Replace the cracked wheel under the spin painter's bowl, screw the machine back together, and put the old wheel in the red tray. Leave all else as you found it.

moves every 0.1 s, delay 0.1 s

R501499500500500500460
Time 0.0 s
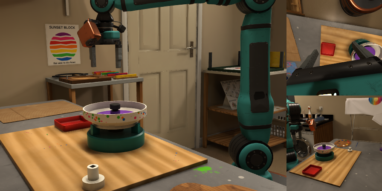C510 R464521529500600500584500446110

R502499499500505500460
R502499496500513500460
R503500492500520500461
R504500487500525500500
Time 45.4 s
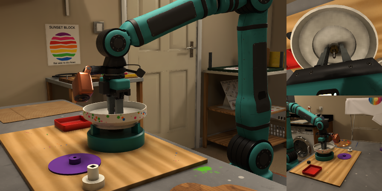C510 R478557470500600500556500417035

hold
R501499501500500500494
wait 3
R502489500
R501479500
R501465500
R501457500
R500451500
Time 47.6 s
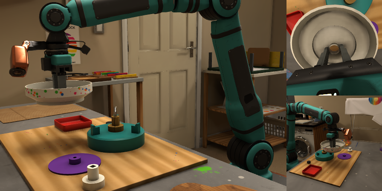C510 R433543469501600500556500417035

R479570500
R490566500
R496558501
R500543501
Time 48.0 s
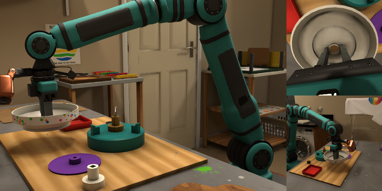C510 R426563468501600500556500417035

R501530501
hold
hold
R501501500
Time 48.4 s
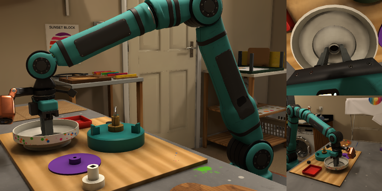C510 R426573469500600500556500417035

hold
hold
R501499500500500500517
hold
R501499500
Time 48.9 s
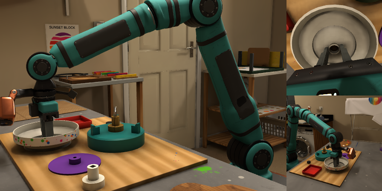C510 R426573469500600500556500417053

hold
R501493500
R501484500
R501467500500500500490
R502449500500501501500
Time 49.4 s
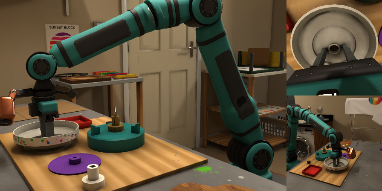C510 R425570468500600500556500417042

R509436501
R518430501500503500500
R533436501500504500500
R548447500500504500500
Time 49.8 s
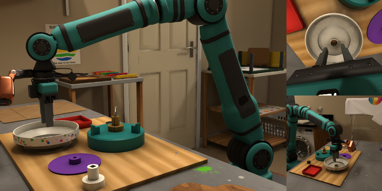C510 R428554469500600500555500416042

R562463500500504500500
R572477500500504500500
R576488500500505500500
R578495501500505500500
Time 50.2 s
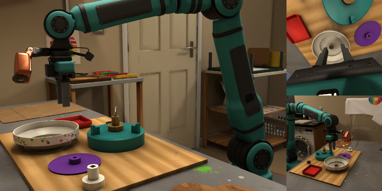C510 R445543469500600500551500414042

R577498500499505500500
R574499500499505500500
R565498501499505499500
R551499500500504499500
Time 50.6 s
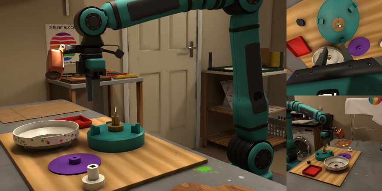C510 R467542469499600500546500411042

R535499501500504499500
R520499500
hold
hold
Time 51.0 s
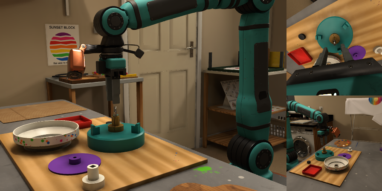C510 R478542470500600500543500410042

hold
hold
R502509501
R501520501
R501534501
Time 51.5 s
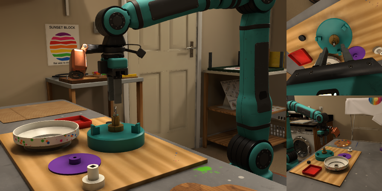C510 R479544470500600500543500409042

R501542500
R501540500
R502532500
R501519500
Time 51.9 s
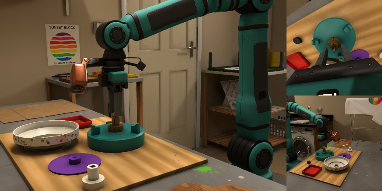C510 R478555469501600500543500409042

R501509500
R501503500
hold
hold
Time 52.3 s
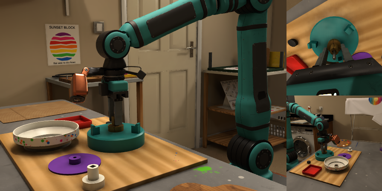C510 R478559469500600500543500409042

R502499501500500500476
hold
hold
hold
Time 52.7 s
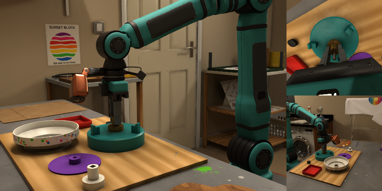C510 R479559470500600500543500410023

hold
R501498500500500501495
hold
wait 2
R501489500
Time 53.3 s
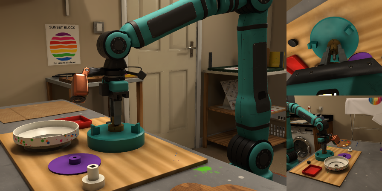C510 R479559470500600500543500409023

R501479500
R501467500
R501458500
R501453500
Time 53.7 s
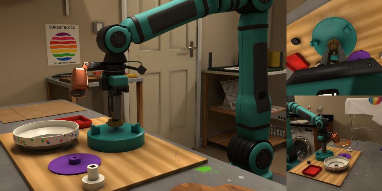C510 R478551469500600500543500410023

R501451500
R501450500
R502450497
R505452484
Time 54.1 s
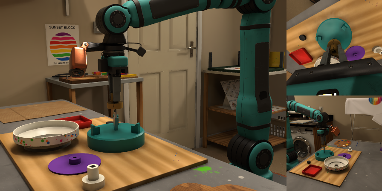C510 R478535469500600500543500410023

R509457468
R513469449
R516483436
R518498429
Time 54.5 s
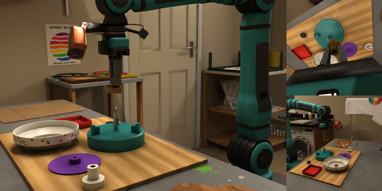C510 R481527458499600500543501410023

R519510428
R518524432
R517537438
R513552450
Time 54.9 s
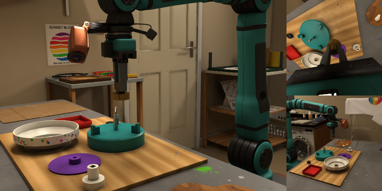C510 R487533435500600501543501410023

R510563463
R507571477
R504573488
R503566495
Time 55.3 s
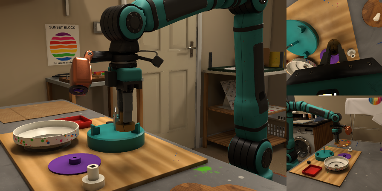C510 R489551428500600500543500409023

R502557499
R502542500
R501528501
R501516500
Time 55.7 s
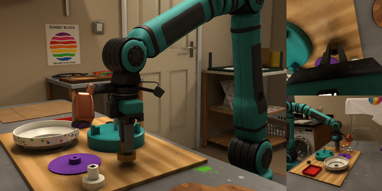C510 R489567427500600500543500409023

hold
hold
hold
R501499501500500500519
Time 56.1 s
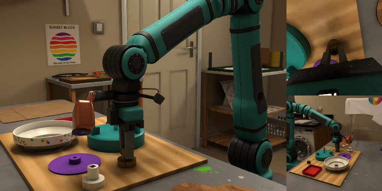C510 R489569427500600500543500410023

hold
hold
hold
R501497500
R501489500
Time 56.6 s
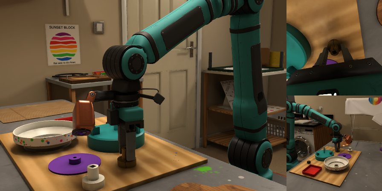C510 R489569427500600500543500409042

R500478499
R498461496
R494449489
R484451474
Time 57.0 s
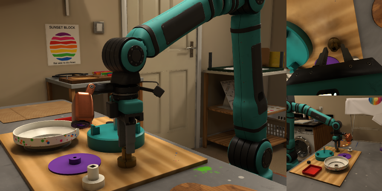C510 R489560426500600500543500410042

R475462459
R467478446
R464491440
R467505443
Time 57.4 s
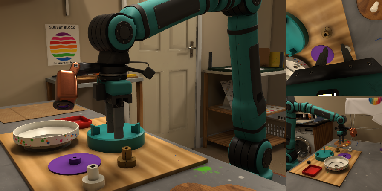C510 R479551410500600500543500410042

R472517451
R480524467
R489524481
R495517492
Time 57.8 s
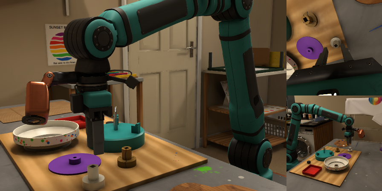C510 R473557400500600501543500410042

R499509497
hold
hold
hold
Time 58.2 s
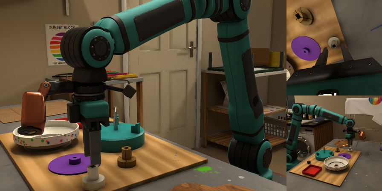C510 R473560399500600500543500410042

hold
R502504501
R502510501
R502518501
R501522501
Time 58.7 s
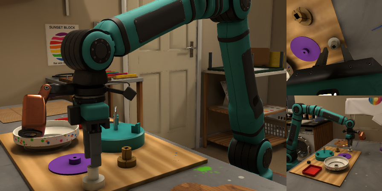C510 R473562399500600500543500410042

R501521501
R501517501
hold
hold
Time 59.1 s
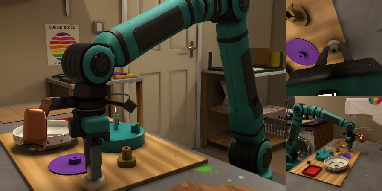C510 R473568400500600500543500410042

hold
hold
R501499500500500500476
hold
hold
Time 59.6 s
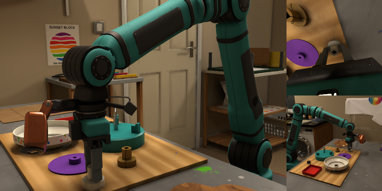C510 R473569400500600500543500410025

hold
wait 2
R501488500
R501475501
R501454504500501500500
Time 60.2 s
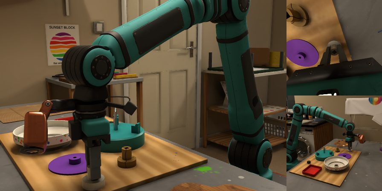C510 R473567400500600500543500410023

R502438510500502500500
R502430521500505500500
R504431534500507500500
R506441549500508500500
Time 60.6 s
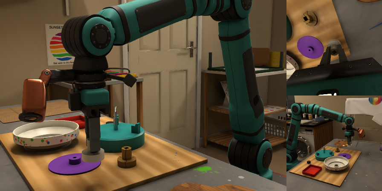C510 R473548404500600500539500408023

R507454562500509500500
R508469571500509500500
R509482578500510500500
R509491580501509500500
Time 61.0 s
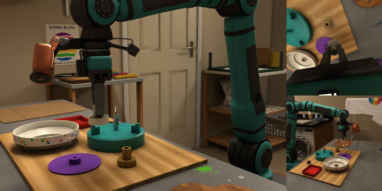C510 R475537423500600499530499405023

R510496582501509500500
R509498582501509500500
R509499582501510500500
R509499579501510500500
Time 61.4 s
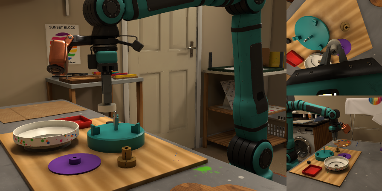C510 R477536447501600499521499402023

R509499574501509501500
R508503559501507501500
R506506542500506501500
R504506524
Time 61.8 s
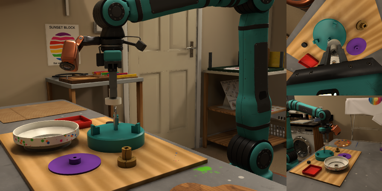C510 R479537467500600500513500401023

R502504511500502500500
hold
hold
hold
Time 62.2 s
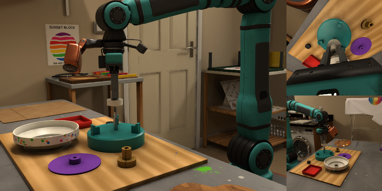C510 R479538470500600500511500401023

R501499501
R501501501
R501503501
R501505500
R501506500
R501506500
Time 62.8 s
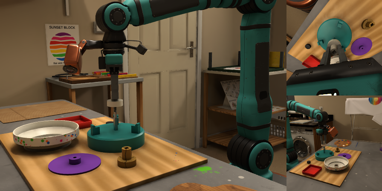C510 R479540470500600500511500401023

R501507500
R501507501
R501507501
R501507501
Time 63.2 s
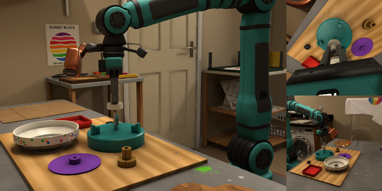C510 R479542470500600500511500401023

R501506500
R501507500
R501506500
R502507500
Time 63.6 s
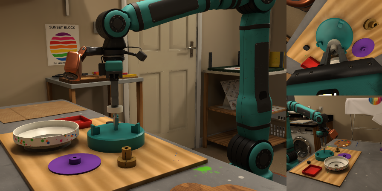C510 R478544470500600500511500401023

R502506500
R502507500
R501507500
R501507500
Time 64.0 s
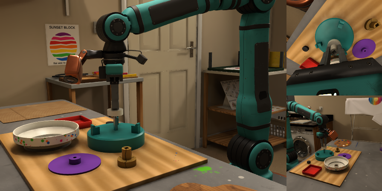C510 R479547470500600500511500401023

R501507500
R501506501
R501506501
R501506501
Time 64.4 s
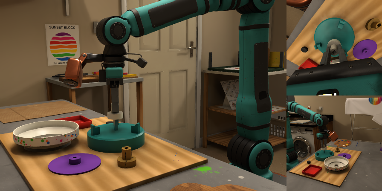C510 R479549470500600499511499401023

R501507501
R501507500
R501507500
R501507500
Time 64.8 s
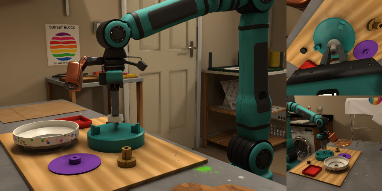C510 R479552470500600499511499401023

R501507501
R501507501
R501507501
R501507501
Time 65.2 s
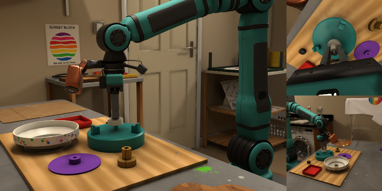C510 R479554470500600499511499401023

R501506501
R501506501
R501506501
R501507501
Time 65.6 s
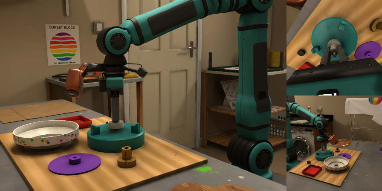C510 R479556470500600499511499401023

R501507501
hold
hold
hold
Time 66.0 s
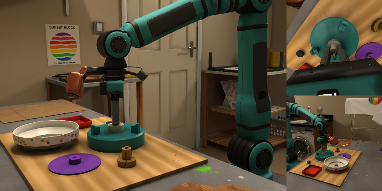C510 R479558470500600500511500401023

hold
R501500501501500500519
hold
hold
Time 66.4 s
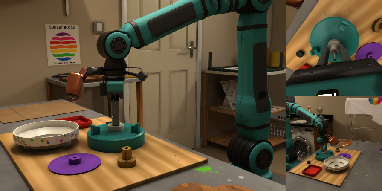C510 R479559470500600500511500401042

hold
R501493500
R501483500
R497467500500499500510
R491450500500497500500
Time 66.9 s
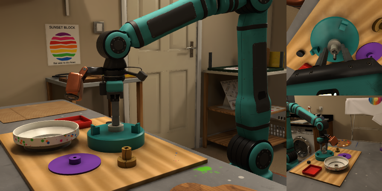C510 R479556470500600501511500401052

R476446500499494500500
R457456500500491500500
R440471500500489500500
R428486500500487500500
